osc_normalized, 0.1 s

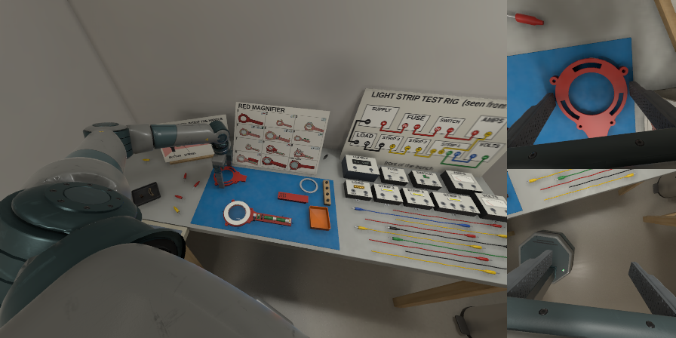R 449 -426 431, 0 0 -100, 0 -100 0, 128. L 534 476 15, 0 0 -100, 92 39 0, 124. Base. Head 33 50. Camera 119 42 756, 54 35 -77, 55 -84 0

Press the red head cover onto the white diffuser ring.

[0.000, 0.000, 0.000, 0.000, 0.000, 0.000, -1.00, 0.001, -0.002, 0.001, 0.000, 0.001, -0.007, -0.66, 0.000, 0.000, 0.000, 0.000, 0.000]
